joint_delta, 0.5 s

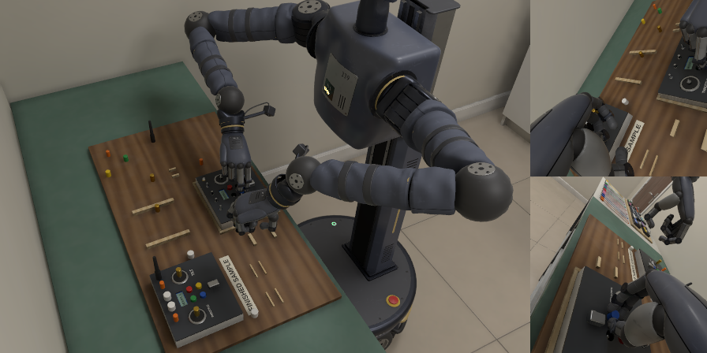R joints 77 43 -98 128 52 -35 20, 391 6 59, 13 19 -97, 24 95 22, 4, tips 15 38 124, 24 57 125, 6 56 125, -10 43 56, -22 42 51. L joints 131 66 -137 129 79 -39 30, 454 214 138, 0 0 -100, -81 59 0, 15, tips 17 -25 106, 17 -68 108, 6 -44 74, -10 -40 66, -21 -39 60. Torso joints 633. Base. Camera 765 894 1018, -32 -64 -69, -90 44 1

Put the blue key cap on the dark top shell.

R566438478440670440454497t502511496i498493497m500497498r500500500l500500500 L500499500500500500501499t500500500i500501500m500500500r500500500l500500500 B500500500
